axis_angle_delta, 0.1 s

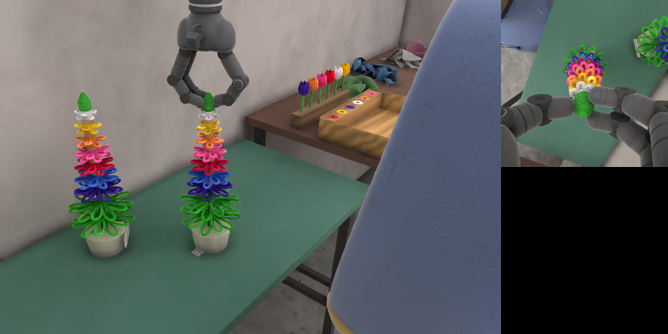R 573 90 352, -1 0 -100, 82 57 -1, 13, tips 0 -22 158, 15 14 160, -15 13 160. Camera -119 553 674, 67 -56 -49, -63 -78 3

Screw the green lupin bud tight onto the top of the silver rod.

position: -0.1 0.0 -0.1; rotation: 0.13 0.13 -0.98 0.8; gripper: 0.0; thumb: 0.0 0.7 -0.3; index: 0.0 -0.8 -0.5; middle: 0.0 -0.7 -0.3
